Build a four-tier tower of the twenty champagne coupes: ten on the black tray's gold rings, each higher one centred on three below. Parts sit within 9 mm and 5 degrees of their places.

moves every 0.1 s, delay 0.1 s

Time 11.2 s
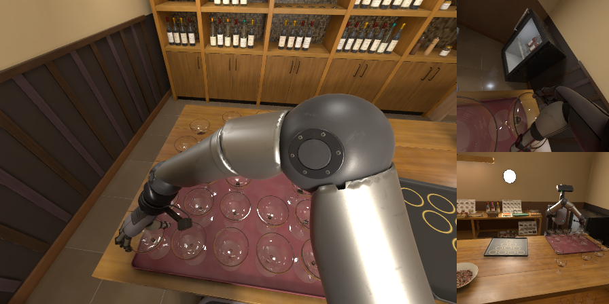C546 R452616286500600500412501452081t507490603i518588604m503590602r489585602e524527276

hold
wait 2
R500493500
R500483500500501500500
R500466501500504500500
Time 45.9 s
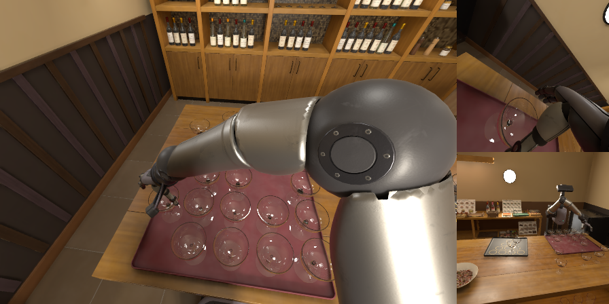C546 R453610312500600500412500548081t512481599i518597600m504598601r490598597e527522272

R500518499
R500511499
hold
hold
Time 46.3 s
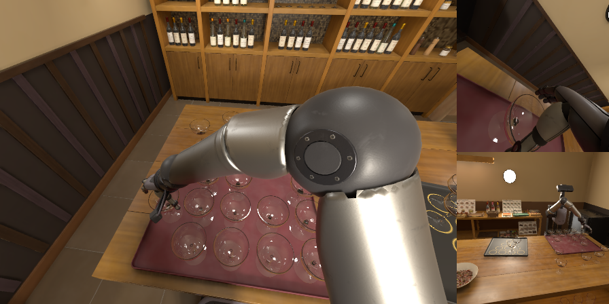C546 R453615311500600500412500548081t512481599i518597600m504598601r490598597e524524273

hold
R500500500
hold
Rt502501501i500496502m500495501r499495502
Rt502507503i501495502m499495501
Rt499505502i501495502m499495501r499495502
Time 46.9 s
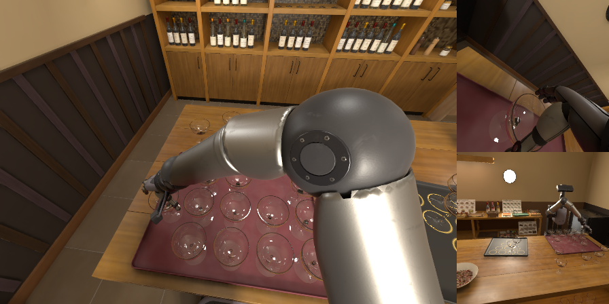C546 R453616311500600500412500548081t513481599i518596600m504597601r490597598e524525274

Rt496508503i500495502m500495501r500495502
Rt495510503i500495502m500495501r500495502
Rt496510503i500495502m500495501r500495501
Rt495510503i500495502m500495501r500495501
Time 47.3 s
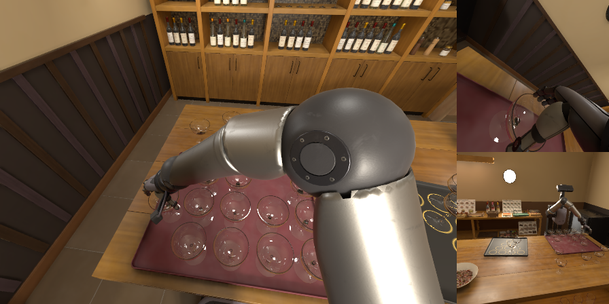C546 R453616311500600500412500548081t511489602i518590603m503591602r489591600e524525274

Rt495510502i499495501m500495500r500495501
Rt496511502r500495501
Rt499513503r500495501
Rt501513503i500497501m500496501
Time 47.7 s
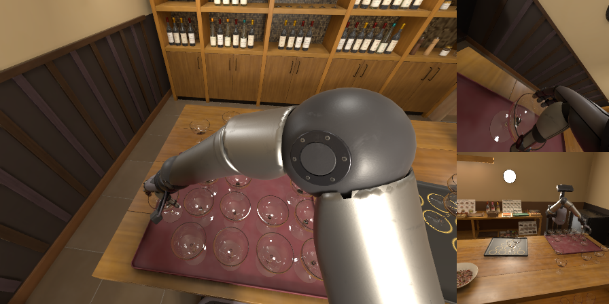C546 R453616311500600500412500548081t506491603i518587604m503588602r489586601e524525274

Rr501495501
hold
hold
R499493500
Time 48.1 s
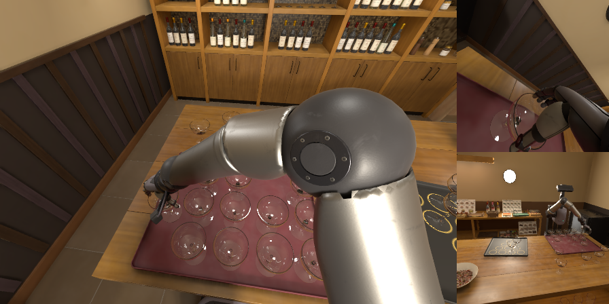C546 R453616311500600500412500548081t507491603i518588604m503589603r489586601e524525274

R500483500
R501467501500503500500
R503453502500506500500
R506440503500510500500
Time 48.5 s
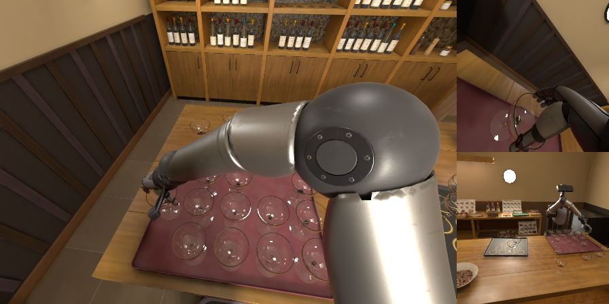C546 R454608312500600500413501550081t507491603i518588604m503589603r489586601e527521271

R508434504500512500500e519476473
R510438505500513500500e519479475
R514448507500512500500e518484480
R523464512500511500500e519489485
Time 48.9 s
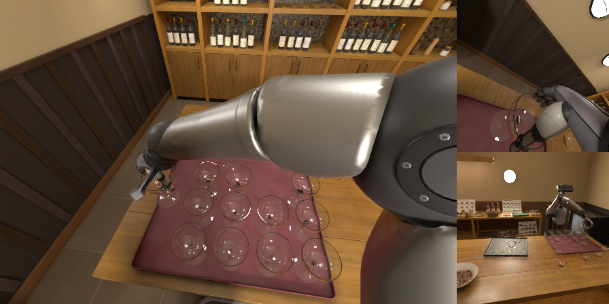C546 R456591313500600500420501559081t507491603i518588604m503589603r489586601e531516265

R534478518500511500500
R547489525500512500500
R558496529500514500500
R565498531500515500500
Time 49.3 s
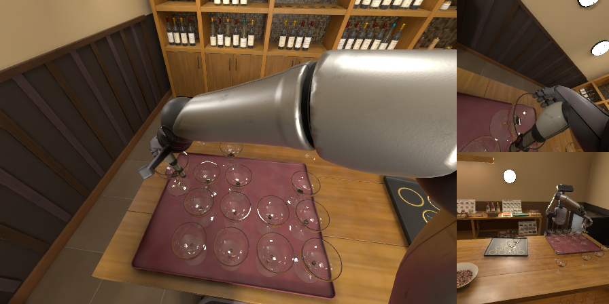C546 R467584319500600500428500569081t507491603i518588604m503589603r489586601e538513261

R568499531501515500500
R569499529501516500500
R569500528500516499500
R570500526500516499500
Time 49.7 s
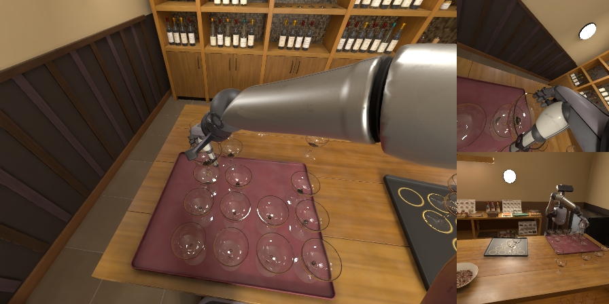C546 R488584329499600500440500580081t507491603i518588604m503589603r489586601e547512259

R570499524500516499500
R571499522500516499500
R572499520500516500500
R572499519500516500500
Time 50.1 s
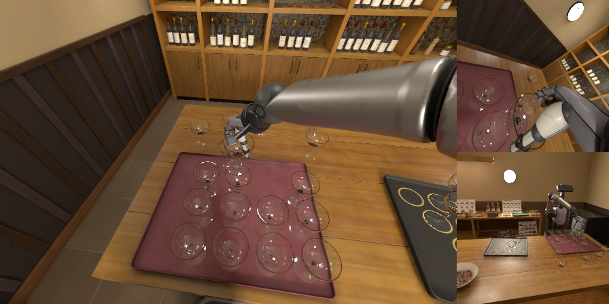C546 R513584337500600500457500590081t507491603i518588604m503589603r489586601e558512256

R572500517500516500500
R573500515500516499500
R573499514500516499500e525506494
R573499512500516499500
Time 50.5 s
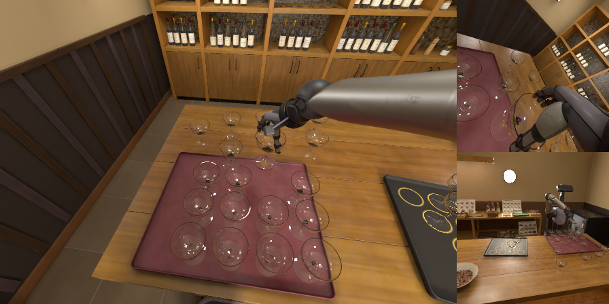C546 R536584343499600500473500596081t507491603i518588604m503589603r489586601e565514254

R573499510500516499500
R574499508500516499500
R574499506500516499500
R574500505500516499500
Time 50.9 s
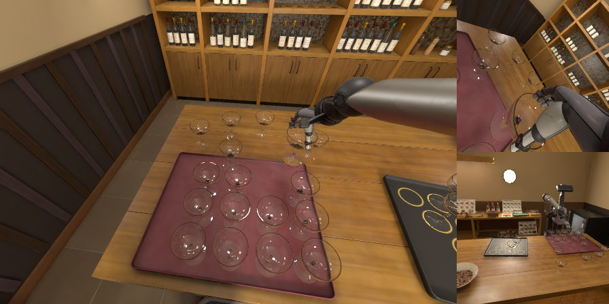C546 R557584346500600500488500599081t507491603i518588604m503589603r489586601e571516253

R574503503500516500500
R573506501500516500500
R573510499500516499500
R572512497500516499500e520515500
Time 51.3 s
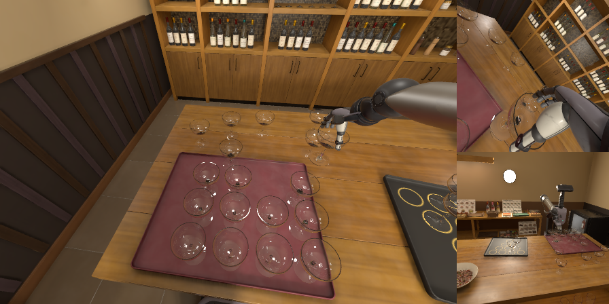C546 R580586347499600500505500600081t507491603i518588604m503589603r489586601e577520252

R572513496500516499500
R572513494500516499500
R573514492500516499500
R572513490500516499500
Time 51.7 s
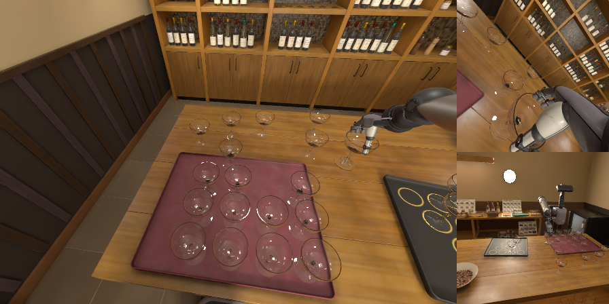C546 R603590346499600499522501597081t507491603i518588604m503589603r489586601e584524253

R572513488500516499500
R571513487501516499500
R571514485500516499500
R571514483500516500500
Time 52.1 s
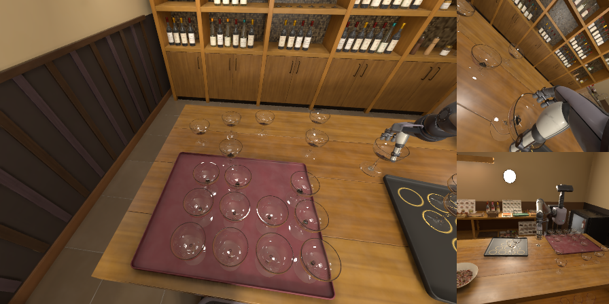C546 R629595342500600500541500591081t507491603i518588604m503589603r489586601e591533254

R570513481500516499500
R568513479500516499500
R564512479500515499500
R553510481500513499500
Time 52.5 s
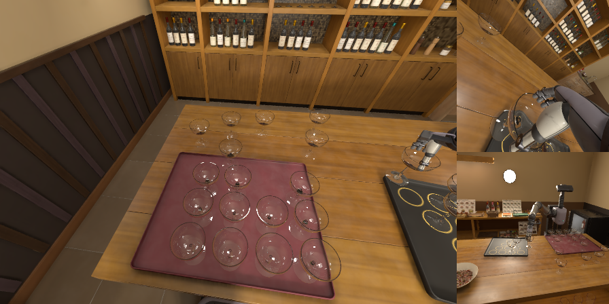C546 R648599337499600500554501584081t507491603i518588604m503589603r489586601e595539256

R540508485500510499500
R523504490
R511501495
hold
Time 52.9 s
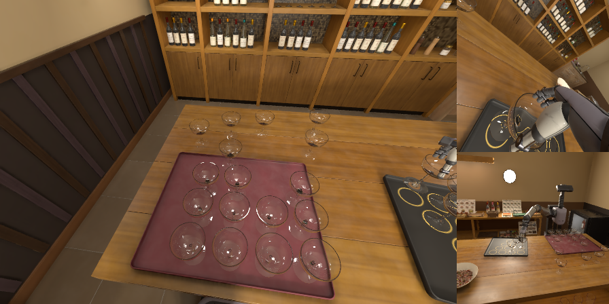C546 R661602332500600499563501578081t507491603i518588604m503589603r489586601e598547258

hold
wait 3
R498498499
R497497499
R497497498
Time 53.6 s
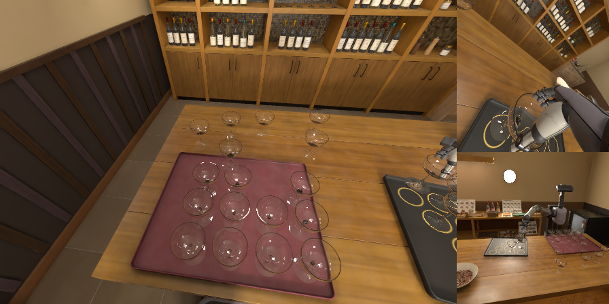C546 R662602332500600499563500578081t507491603i518588604m503589603r489586601e598548259

hold
hold
hold
hold
R499506499
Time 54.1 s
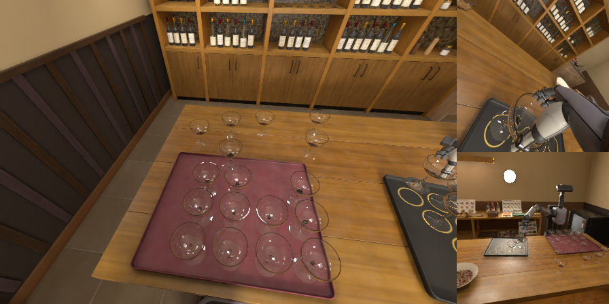C546 R661602332500600499563500578081t507491603i518588604m503589603r489586601e598548258

R499514498
R500522496
R501524496
R502524495
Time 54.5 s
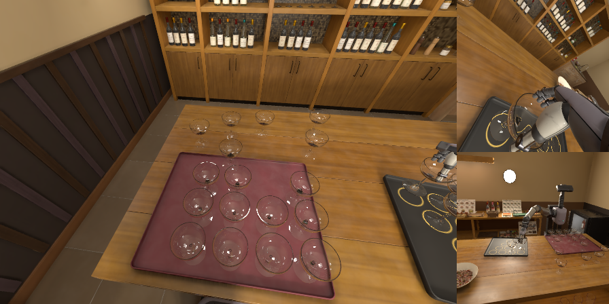C546 R662607332500600499563501578081t507491603i518588604m503589603r489586601e599549258

R503522495
R502519495
R501515496
R500510497
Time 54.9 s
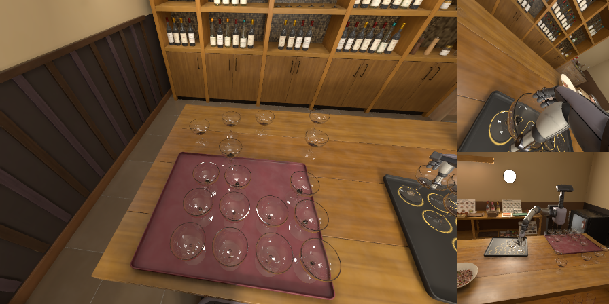C546 R663614330500600499563501578081t507491603i518588604m503589603r489586601e600552258

R499506498
hold
hold
hold
